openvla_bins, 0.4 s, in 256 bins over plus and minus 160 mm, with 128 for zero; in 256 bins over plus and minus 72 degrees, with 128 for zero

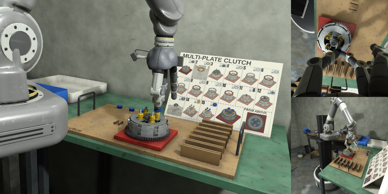R 43 14 853, -7 96 25, 29 -22 93, 0, tips 0 -13 176, 30 100 173, 0 9 178, -30 105 172. Camera 360, 7 -96 -25

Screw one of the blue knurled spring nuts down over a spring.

130 129 126 122 208 149 0 128 128 128 128 127 129 128 128 128 128 124 129
